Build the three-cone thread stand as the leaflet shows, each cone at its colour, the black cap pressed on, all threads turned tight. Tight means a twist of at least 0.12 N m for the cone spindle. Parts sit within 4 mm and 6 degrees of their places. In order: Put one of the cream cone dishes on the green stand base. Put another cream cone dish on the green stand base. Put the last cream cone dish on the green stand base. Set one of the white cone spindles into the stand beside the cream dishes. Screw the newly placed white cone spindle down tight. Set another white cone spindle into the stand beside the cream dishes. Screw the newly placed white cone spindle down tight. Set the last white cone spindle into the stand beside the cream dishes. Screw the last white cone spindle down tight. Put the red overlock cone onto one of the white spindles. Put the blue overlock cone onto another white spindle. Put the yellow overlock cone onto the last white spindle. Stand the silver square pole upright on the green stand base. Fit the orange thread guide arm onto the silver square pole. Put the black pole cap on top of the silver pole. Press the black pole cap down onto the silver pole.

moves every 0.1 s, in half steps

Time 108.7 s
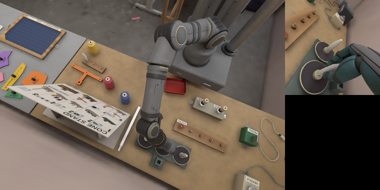C569 R536670253503600498580496440013t513526604i518551606m504552605e530592336

R500484500t501508498i500495498m500497499
R500482500500500498500t501505499i500497499m500498499
Rt500503499i500499499
R500492502i499499500
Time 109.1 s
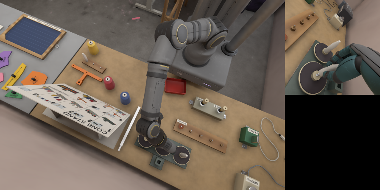C569 R536668253503600498580496440012t513526605i518550605m503551605e530591337

R500496500t500502500m500499500
Rt500503499
hold
Rt500502499
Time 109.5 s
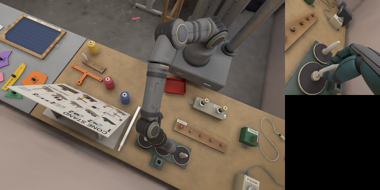C569 R536668253504600498580496440013t513526604i517551606m503552605e530591337

R500500504498500502500
R499502508493500505500t500501500i500499500
R499504510493500507500t500503499i500498499
R499508508t500504499
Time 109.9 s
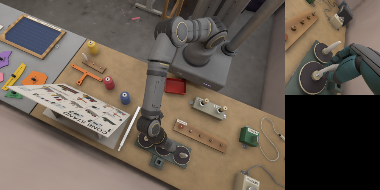C569 R536668254502600495580496440013t513525604i518551606m503552605e530590338

R500510504498500504500m500498499
R500514502t500505499
R500514500i500497499
R500516500t500506499
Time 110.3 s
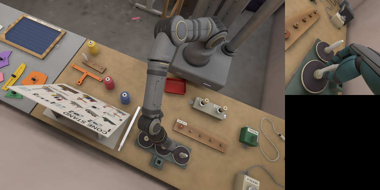C569 R536670254500600494580497440012t513526604i518551605m503551605e529590339

R500514500m500498499
hold
Rt500506498i500497499
Rt500507498
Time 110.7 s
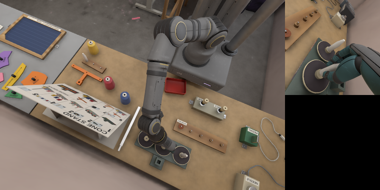C569 R536671255500600494580497440011t513526604i518550605m503551605e529591339

hold
Rt500509498i500496499m500497499
Rt500511497i499494499
R500502498
R500498496502500500500t500509498
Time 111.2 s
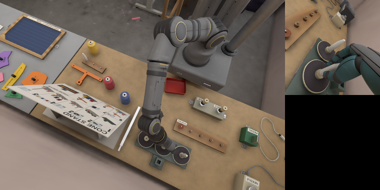C569 R536671255500600494580497440011t513527604i518550605m503551605e529591339

R501498492506500501500t500508498i500496499
R499498490508500499500t500506499i500497499
R501500492t500504499i500498499m501498499
Rt500503499i500499499
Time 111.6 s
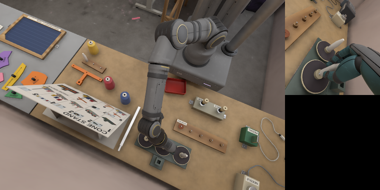C569 R536671253500600498580498440011t513527605i518550605m503551605e530591337

R500498498502500500500t500502500i500499500m501499500
Ri500499500
Rm500499500
Rt500502499
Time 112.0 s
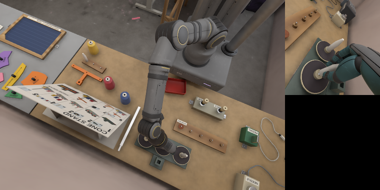C569 R536671253500600498580499440013t513526605i518551606m504552605e530591336

R500502500
R500506502498498500500t500501499
R500510502i500499500
R500514502
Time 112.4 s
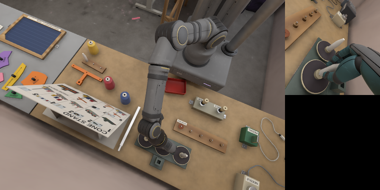C569 R536672253500600498581499441013t513525604i518550606m503552605e530592336

R500512502t501503500
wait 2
R500502500
Rt500502499
hold
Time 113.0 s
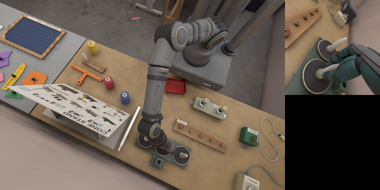C569 R536673253500600498581498441013t513525604i518550606m503551605e530592336

Rt500504499
Rt501508498i499496498m500498499
Rt501512497i499494498m500496499
hold
R500500500500504500500t501510498i500496499
R500500498500522500500t501510497i500495498
R500502498500544500500t501511497m500496498
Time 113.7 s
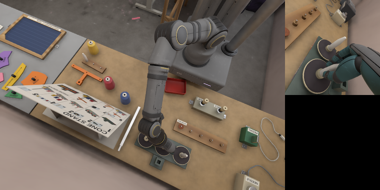C569 R536673253500600498579499439011t513527605i518549605m503551605e530592336

R500502498500570500500
R500500498500590500500
R500500496500604500500
R502502496500610500500
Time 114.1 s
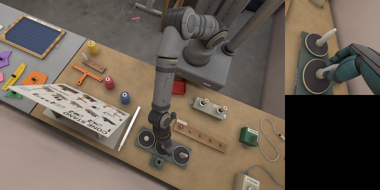C569 R537673253499600498545499411010t513527605i518549605m503551605e534582339

R500504496500610500500
R500504498500610500500
R498502498500600502500
R498502498500590502500
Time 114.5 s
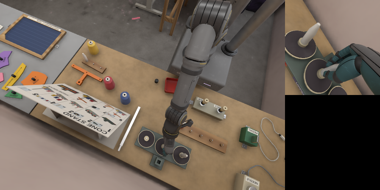C569 R537674253499600500486500401010t513528604i518549605m503552605e551571332

R496502498500582502500
R496502500500578502500
R496502500500576502500
R496502500500576502500
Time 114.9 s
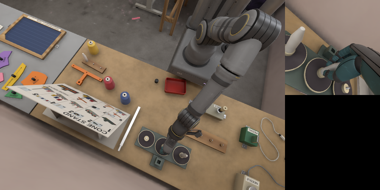C569 R537674253499600501444500417010t514529604i519550605m503552605e577570322

R494502497500584502500
R494498495500594504500
R497494494500602504500t499508497i498492498m501496499
R499494494499608506500
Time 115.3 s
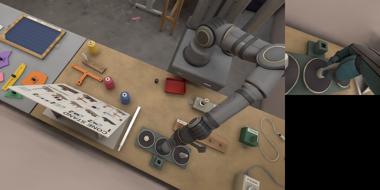C569 R536674253500600501411501454010t516528604i519550605m503550605e609591313

R498496496502610504500
R498498498504612504500t499511496i500495498
R498498502504612504500
R498500502504612502500
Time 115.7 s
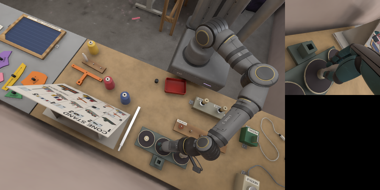C569 R536674252500600501402500521010t512527604i518548605m503552605e612611309

R496500504504612502500
R496500504504610500500t503511497i499497499m500495498
R497498506504598500500
R497498506502582500500
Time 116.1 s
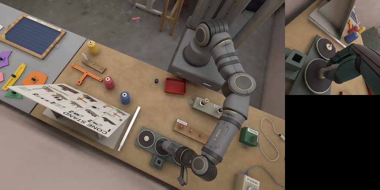C569 R535674252500600501431499572010t513528604i518549605m503553606e595616303

R499498506502554500500t504509497i499495498
R500498504
hold
hold
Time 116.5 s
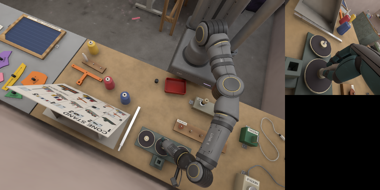C569 R535674252500600502444499583010t515528604i518549605m503552605e585618302

hold
hold
Rt501505499i500497499m500497499
Rt499500500i500499500m500501500
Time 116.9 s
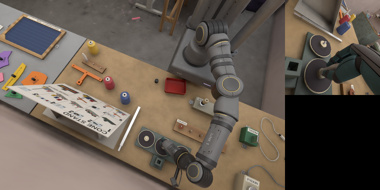C569 R535674252501600502444499583010t515528604i518550605m503552605e585618302

Rt500499500i500501500
Rt500499500i500502500m500502500
R500500502500496500500t500498500i500502500m500502500
R500500502500490500500t500497500i500503500m500503500
R500498500500476500500t499494500i500506500m500505500
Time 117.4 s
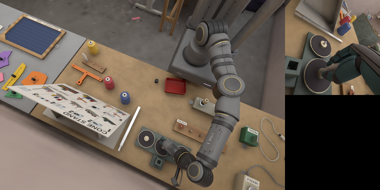C569 R535674252501600502443499582016t515525604i518552605m503555606e586618302

R500498500500460500500t498495500e562496507
R500498500500442500500t498497500
R500496500500426500500
R500494500500416500500
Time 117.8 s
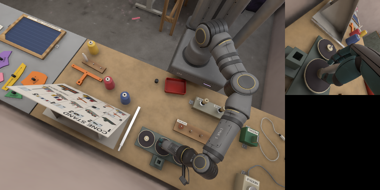C569 R536674252501600502419499558025t513521604i518558605m503559606e597616303

R502496500500412500500e591476532
R502496500500410502500
R502498500500410502500
R500496502500410502500
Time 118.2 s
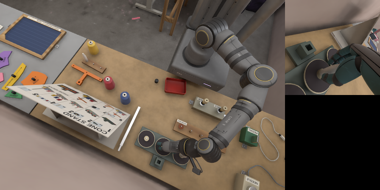C569 R536673252500600502401500512025t513521604i518558605m503559606e611611309

R500498502500410500500e531432529
R500498502500410500500
R500498502500410500500
R500498502500410500500
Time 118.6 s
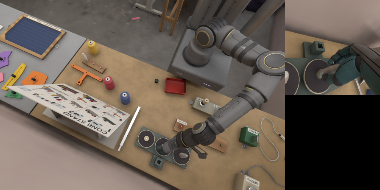C569 R536673252500600501407500463025t513521604i518558605m503559606e613598313

R500498504500412500500
R500498502498418502500
R500496502498424502500
R500490498498428502500
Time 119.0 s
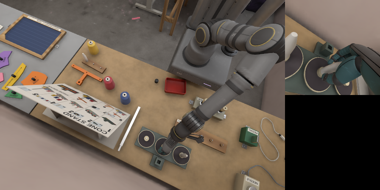C569 R536675253500600502432501426025t513521604i518558605m503559606e593576317

R502486496498428502500
R503484494498430500500
R501484494496426500500
R500488496498420498500
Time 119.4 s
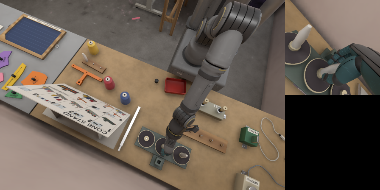C569 R537673253498600501466500406025t513521604i518558605m503559606e566568326

R498490496498414498500
R498490498498410498500
R496492500498410498500e399544542
R496496502498410496500e419550526
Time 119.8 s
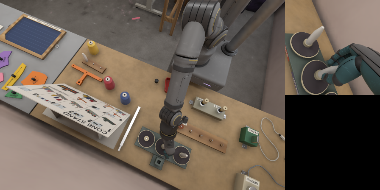C569 R537672252498600500515500401025t513521604i518558605m503559606e546573335

R498498504500410496500
R498500504500408496500
R498498504500410498500
R498500504500410498500
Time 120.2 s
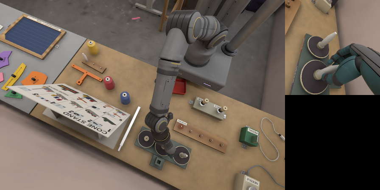C569 R537671253500600500561500421025t513521604i518558605m503559606e537581336

R498498502500410500500
R498500502500410500500
R498498502500410500500
R498498502502412500500
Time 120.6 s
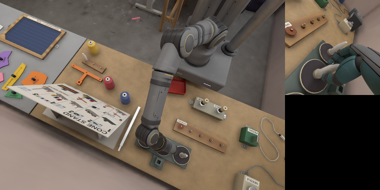C569 R536671253500600499592500460025t513521604i518558605m503559606e534592330

R498498502502412500500
R498498502502412500500
R498498502502418500500
R498498502502430500500
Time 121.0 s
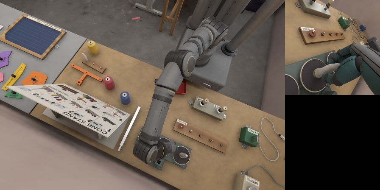C569 R536671253500600499600500507025t513521604i518558605m503559606e539605319

R500498502502452500500
hold
R500498502500488500500
R498498502500496500500
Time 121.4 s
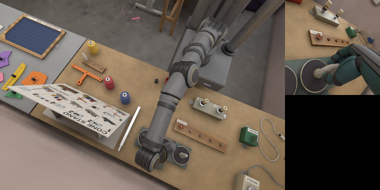C569 R536671253500600500597500524025t513521604i518558605m503559606e545613313

hold
hold
hold
Rt500504500i500497500m501495500
R500500500500502500500t500505500i500495500m501494500
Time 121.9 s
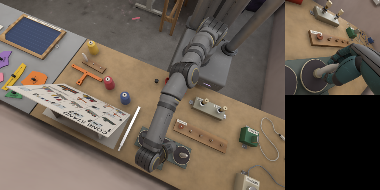C569 R536671253500600500597500524022t513522604i518557605m503557606e545614313

hold
Rt500504500i500495500m500494499
Rt500503500i500495500m500495500
R500498500500504500500t500501500i500499500m500499500
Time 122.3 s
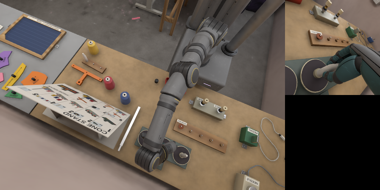C569 R536671253500600500597500523014t513525605i518553606m504551605e545613313

R500498500500526500500t500505498i500497498m500500499
R498498500500556500500t500509497i499495497m500499498
R498498502500592500500i499495498
R500498502500618500500t501508498i499493499m500498500
